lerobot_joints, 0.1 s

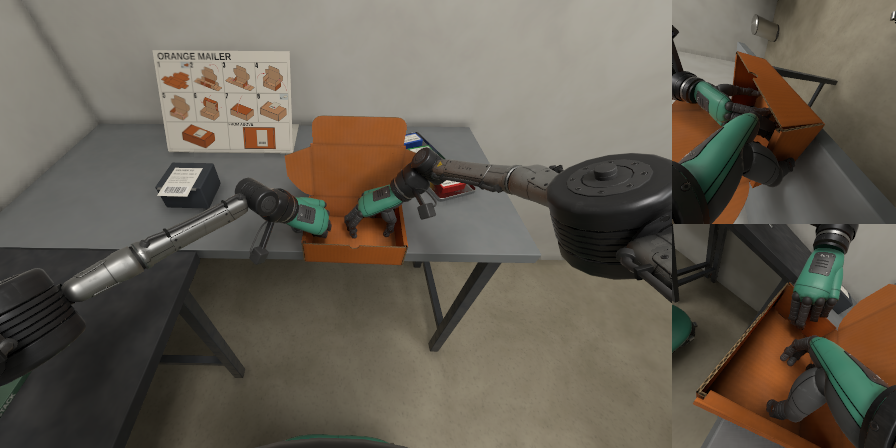R joints 80 13 -121 38 -25 52 88, 569 -67 867, 2 0 -100, 1 100 0, 64, tips 15 7 124, 23 86 125, 6 86 125, -10 41 64, -22 40 58. L joints 48 32 -62 82 61 -46 -66, 563 81 879, 54 14 -83, 2 98 18, 8, tips 16 -34 123, 22 -59 122, 6 -57 123, -10 -43 58, -21 -41 53. Torso joints 358. Base. Head 2 46. Camera 90 5 1415, 68 2 -74, 3 -100 0
{"right_j1.pos": 80.3, "right_j2.pos": 12.8, "right_j3.pos": -120.9, "right_j4.pos": 37.7, "right_j5.pos": -25.3, "right_j6.pos": 52.5, "right_j7.pos": 87.9, "right_grip.pos": 66, "right_thumb_x.pos": 14.6, "right_thumb_y.pos": 7.3, "right_thumb_z.pos": 123.6, "right_index_x.pos": 23.1, "right_index_y.pos": 86.1, "right_index_z.pos": 124.7, "right_middle_x.pos": 6.0, "right_middle_y.pos": 85.8, "right_middle_z.pos": 124.6, "right_ring_x.pos": -10.1, "right_ring_y.pos": 40.5, "right_ring_z.pos": 64.4, "right_little_x.pos": -21.6, "right_little_y.pos": 39.7, "right_little_z.pos": 58.2, "left_j1.pos": 47.7, "left_j2.pos": 32.0, "left_j3.pos": -62.5, "left_j4.pos": 81.5, "left_j5.pos": 60.5, "left_j6.pos": -46.1, "left_j7.pos": -65.9, "left_grip.pos": 9, "left_thumb_x.pos": 16.0, "left_thumb_y.pos": -34.4, "left_thumb_z.pos": 122.6, "left_index_x.pos": 22.3, "left_index_y.pos": -59.1, "left_index_z.pos": 122.4, "left_middle_x.pos": 6.3, "left_middle_y.pos": -56.5, "left_middle_z.pos": 123.0, "left_ring_x.pos": -10.1, "left_ring_y.pos": -43.0, "left_ring_z.pos": 57.6, "left_little_x.pos": -21.3, "left_little_y.pos": -40.9, "left_little_z.pos": 52.6, "t1.pos": 357.7, "forward.pos": 0.0, "left.pos": 0.0, "turn_left.pos": 0.0, "pan.pos": 1.6, "tilt.pos": 45.8}

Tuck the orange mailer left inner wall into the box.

{"right_j1.pos": 77.8, "right_j2.pos": 11.4, "right_j3.pos": -120.8, "right_j4.pos": 34.3, "right_j5.pos": -25.3, "right_j6.pos": 53.3, "right_j7.pos": 86.2, "right_grip.pos": 67, "right_thumb_x.pos": 15.2, "right_thumb_y.pos": 8.3, "right_thumb_z.pos": 124.4, "right_index_x.pos": 23.8, "right_index_y.pos": 86.5, "right_index_z.pos": 125.7, "right_middle_x.pos": 6.2, "right_middle_y.pos": 85.9, "right_middle_z.pos": 125.7, "right_ring_x.pos": -10.1, "right_ring_y.pos": 40.5, "right_ring_z.pos": 64.1, "right_little_x.pos": -21.3, "right_little_y.pos": 39.7, "right_little_z.pos": 58.3, "left_j1.pos": 47.7, "left_j2.pos": 31.6, "left_j3.pos": -62.1, "left_j4.pos": 80.8, "left_j5.pos": 62.8, "left_j6.pos": -45.6, "left_j7.pos": -67.6, "left_grip.pos": 0, "left_thumb_x.pos": 18.0, "left_thumb_y.pos": -52.3, "left_thumb_z.pos": 115.6, "left_index_x.pos": 22.3, "left_index_y.pos": -57.1, "left_index_z.pos": 121.4, "left_middle_x.pos": 5.2, "left_middle_y.pos": -50.5, "left_middle_z.pos": 120.0, "left_ring_x.pos": -10.1, "left_ring_y.pos": -42.7, "left_ring_z.pos": 57.7, "left_little_x.pos": -21.0, "left_little_y.pos": -40.9, "left_little_z.pos": 52.5, "t1.pos": 356.9, "forward.pos": -0.1, "left.pos": -0.1, "turn_left.pos": 0.0, "pan.pos": 1.7, "tilt.pos": 45.8}
